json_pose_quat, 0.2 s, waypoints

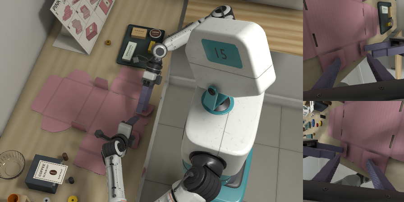R 366 -148 876, 4 75 -66, -4 -65 -75, 77. L 370 -51 876, -4 -76 -65, -4 -65 76, 76. Base. Camera 83 718 2399, 14 -51 -85, -95 -30 2
{"right": {"position": [0.366, -0.148, 0.876], "rotation": [0.415, -0.910, 0.025, -0.011], "gripper": 0.077}, "left": {"position": [0.370, -0.051, 0.876], "rotation": [0.416, 0.909, -0.025, -0.012], "gripper": 0.076}, "base": [0.000, 0.000, 0.000]}

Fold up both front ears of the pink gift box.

{"right": {"position": [0.366, -0.148, 0.875], "rotation": [0.414, -0.910, 0.027, -0.013]}, "left": {"position": [0.370, -0.051, 0.875], "rotation": [0.414, 0.910, -0.025, -0.011]}}
